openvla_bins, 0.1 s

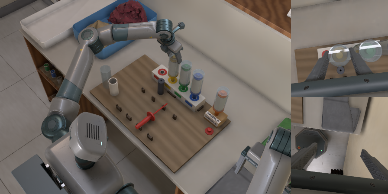R 344 273 1026, 0 60 80, 68 59 -45, 128. L 148 -199 1675, 26 38 89, 68 59 -44, 57. Base. Camera 1461, 0 -60 -80

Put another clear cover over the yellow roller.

128 128 128 128 128 128 255 128 128 128 128 128 128 109 128 128 128
